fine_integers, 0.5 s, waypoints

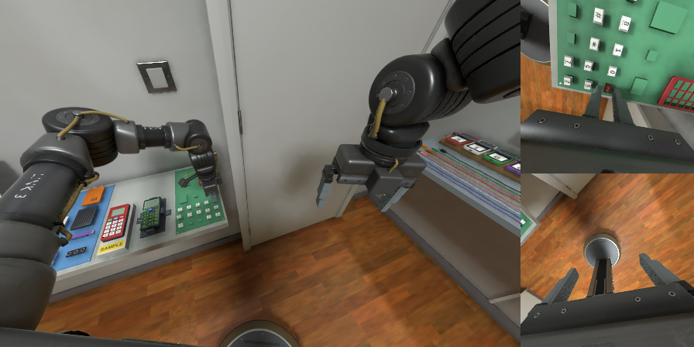R 353 -159 319, 0 0 -100, 0 -100 0, 110. L 568 228 36, 0 0 -100, 91 41 0, 20. Camera 133 5 595, 72 5 -69, 7 -100 0
35348,-15912,31923,-31394,5,-11,11000,56813,22827,3572,17014,26407,20,2025

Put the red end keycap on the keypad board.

35323,-15785,32028,-31397,-1,-21,11000,56820,22785,3129,17014,26410,5,2026
